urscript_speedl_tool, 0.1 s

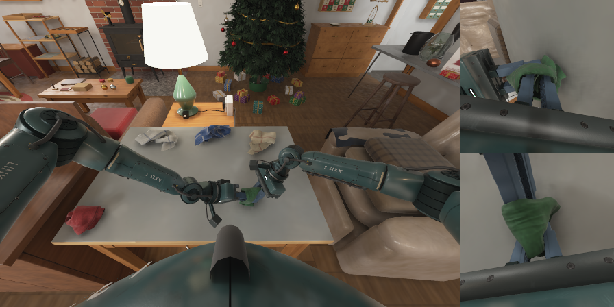R 85 540 321, -45 88 -11, -24 -1 97, 19. L 55 523 307, 82 54 20, -58 76 29, 12. Base. Head 0 45. Camera 1321, 0 71 71, 100 0 0

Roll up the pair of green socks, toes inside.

speedl(in_tool([0.005, -0.002, -0.001, -0.02, 0.01, 0.03]), a=5) # right
rq_move(223) # right
speedl(in_tool([0.000, 0.003, -0.040, 0.00, 0.00, 0.00]), a=5) # left
rq_move(226) # left
set_base([0.000, 0.000, 0.00])
set_head([0.00, 0.00])
